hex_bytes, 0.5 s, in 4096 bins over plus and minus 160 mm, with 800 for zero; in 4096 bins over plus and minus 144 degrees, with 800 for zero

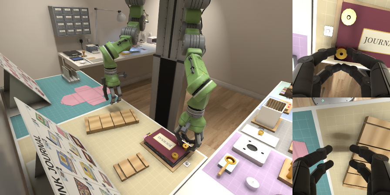R -161 444 750, 0 100 0, 62 0 -78, 34, tips 18 -25 147, 18 25 147, -18 25 146, -18 -25 147. L 188 472 472, 0 100 0, -79 0 62, 18, tips 18 17 146, 18 -17 146, -18 -6 142, -18 6 142. Base. Camera 518, 2 49 87, 100 -5 0

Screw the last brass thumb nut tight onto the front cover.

7FF7FC800800800800BA580080080080080080080080080080080080085874F8008007FFB7EFA780882F8178007C08298007BE822800842823800800800
